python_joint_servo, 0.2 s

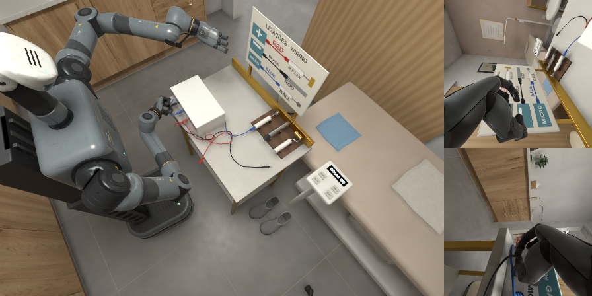R joints 33 9 -91 93 -33 -53 30, 370 236 834, 73 6 -68, 10 98 19, 0, tips 17 39 107, 24 49 108, 6 45 64, -14 43 57. L joints 45 79 -43 115 66 -27 -29, 673 215 1119, 74 7 -67, -27 94 -21, 14, tips 18 -25 107, 26 -67 109, 6 -43 75, -13 -40 67. Torso joints 680. Base. Camera 293 -487 1827, 19 35 -92, 88 -47 0
right.servo_j([0.573, 0.157, -1.597, 1.623, -0.580, -0.925, 0.520])
right.gripper.move(0.000)
right.move_thumb(0.017, 0.039, 0.107)
right.move_index(0.024, 0.049, 0.108)
right.move_middle(0.006, 0.045, 0.064)
right.move_ring(-0.014, 0.043, 0.057)
left.servo_j([0.793, 1.378, -0.757, 2.004, 1.152, -0.475, -0.499])
left.gripper.move(0.014)
left.move_thumb(0.018, -0.025, 0.107)
left.move_index(0.026, -0.067, 0.109)
left.move_middle(0.006, -0.043, 0.075)
left.move_ring(-0.013, -0.040, 0.067)
torso.move(0.680)
base.move(0.000, 0.000, 0.000)

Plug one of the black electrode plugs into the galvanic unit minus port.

right.servo_j([0.573, 0.154, -1.593, 1.619, -0.580, -0.930, 0.517])
right.move_thumb(0.018, 0.041, 0.106)
right.move_index(0.024, 0.050, 0.107)
right.move_middle(0.006, 0.044, 0.067)
right.move_ring(-0.014, 0.042, 0.060)
left.servo_j([0.796, 1.373, -0.760, 1.999, 1.155, -0.476, -0.503])
left.move_middle(0.006, -0.044, 0.075)
left.move_ring(-0.013, -0.040, 0.066)
